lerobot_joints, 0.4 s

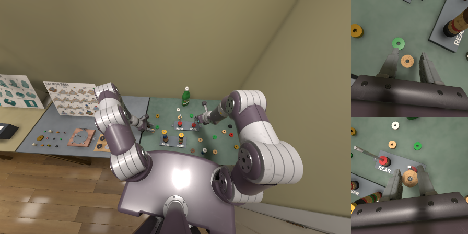R joints -10 14 65 84 136 19 20, 467 -68 187, 44 31 -84, 58 -82 1, 33. L joints 37 65 21 94 74 35 -1, 377 277 65, 20 -53 -82, -94 -34 -1, 44. Torso joints 874. Base. Camera 10 14 915, 51 9 -86, 18 -98 0
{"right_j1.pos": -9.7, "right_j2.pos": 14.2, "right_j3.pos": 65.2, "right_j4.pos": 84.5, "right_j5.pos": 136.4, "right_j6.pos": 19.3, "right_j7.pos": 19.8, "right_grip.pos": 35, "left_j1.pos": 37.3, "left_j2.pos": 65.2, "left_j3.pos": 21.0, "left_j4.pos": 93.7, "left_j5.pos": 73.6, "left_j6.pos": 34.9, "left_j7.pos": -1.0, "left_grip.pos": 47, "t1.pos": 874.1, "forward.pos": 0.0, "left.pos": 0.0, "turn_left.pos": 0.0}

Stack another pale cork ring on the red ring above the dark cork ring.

{"right_j1.pos": -11.0, "right_j2.pos": 17.8, "right_j3.pos": 61.9, "right_j4.pos": 82.4, "right_j5.pos": 134.9, "right_j6.pos": 17.7, "right_j7.pos": 22.8, "right_grip.pos": 29, "left_j1.pos": 37.3, "left_j2.pos": 65.3, "left_j3.pos": 21.0, "left_j4.pos": 93.7, "left_j5.pos": 73.6, "left_j6.pos": 34.9, "left_j7.pos": -0.9, "left_grip.pos": 47, "t1.pos": 874.1, "forward.pos": 0.0, "left.pos": 0.0, "turn_left.pos": 0.0}
